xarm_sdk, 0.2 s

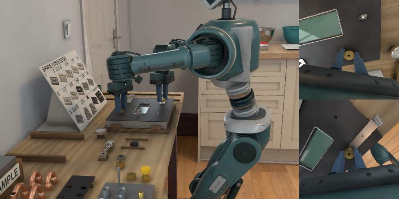R 306 -32 73, 1 -1 -100, -43 -90 0, 25. L 427 145 67, 0 0 -100, 25 97 0, 26. Base. Camera -224 1559 558, 33 -90 -28, -94 -34 -2
right.set_servo_cartesian([305.8, -32.2, 73.5, 179.8, -0.5, -25.7])
right.set_gripper_position(196)
left.set_servo_cartesian([427.1, 145.3, 67.2, 179.8, 0.1, 165.7])
left.set_gripper_position(202)
base.move(0.0, 0.0, 0.0)

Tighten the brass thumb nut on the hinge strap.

right.set_servo_cartesian([306.8, -32.6, 73.5, 180.2, -0.2, -54.0])
right.set_gripper_position(127)
left.set_servo_cartesian([428.1, 145.2, 67.3, 179.5, 0.2, 137.7])
left.set_gripper_position(129)
